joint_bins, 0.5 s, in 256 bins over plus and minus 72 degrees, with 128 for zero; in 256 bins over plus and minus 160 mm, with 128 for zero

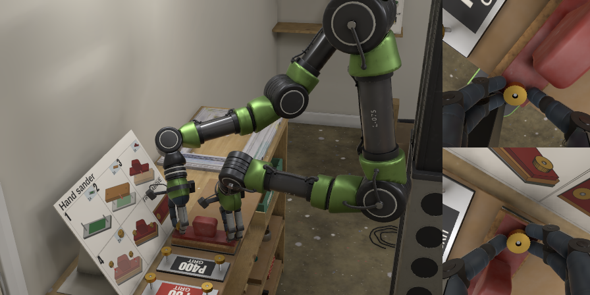R joints -31 32 50 39 -86 82, 521 129 922, 1 -1 -100, 58 -82 1, 21, tips 0 -19 145, 12 19 146, -12 19 146. L joints -9 -18 111 30 -67 128, 379 126 923, -1 1 -100, 58 -82 -1, 24, tips 0 21 145, 12 -20 146, -12 -20 147. Torso joints 794. Base. Camera 36 1272 1781, 27 -85 -45, -96 -29 -3

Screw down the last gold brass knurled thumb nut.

128 116 149 130 148 164 7 128 130 127 128 127 127 128 127 127 135 134 124 147 101 84 4 128 123 126 128 131 127 128 131 127 128 128 128 128
